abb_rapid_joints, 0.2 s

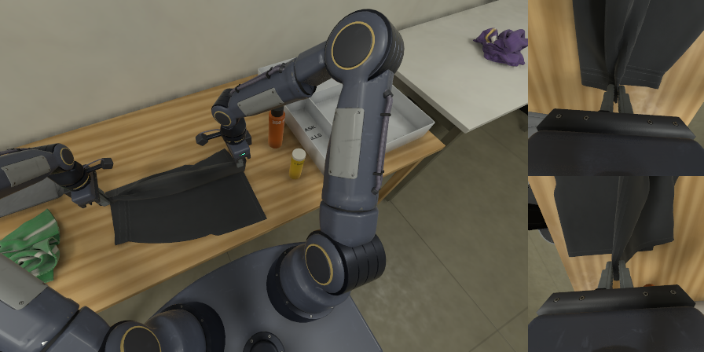R joints 5 40 21 103 -44 52 -46, 458 -138 150, 0 0 -100, 100 0 0, 11. L joints 13 48 5 84 -32 49 -79, 537 290 93, 0 0 -100, -100 0 0, 8. Torso joints 577. Base. Head -25 59. Camera 35 -28 775, 46 -22 -86, -42 -91 0
T_ROB_R: MoveAbsJ [5.1,40.0,21.3,103.5,-43.7,52.5,-46.4], vmax, fine, tool0;
T_ROB_R: g_MoveTo 10.6;
T_ROB_L: MoveAbsJ [13.3,47.6,4.8,84.4,-31.8,48.9,-78.6], vmax, fine, tool0;
T_ROB_L: g_MoveTo 7.7;
Set_torso [577.1];
Set_base [0.0,0.0,0.0];
Set_head [-25.1,59.0];

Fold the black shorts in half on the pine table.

T_ROB_R: MoveAbsJ [4.8,40.3,19.9,107.3,-45.6,48.7,-43.8], vmax, fine, tool0;
T_ROB_R: g_MoveTo 5.2;
T_ROB_L: MoveAbsJ [13.6,47.5,4.3,86.3,-32.4,46.9,-78.0], vmax, fine, tool0;
T_ROB_L: g_MoveTo 8.2;
Set_base [-0.2,0.0,0.0];
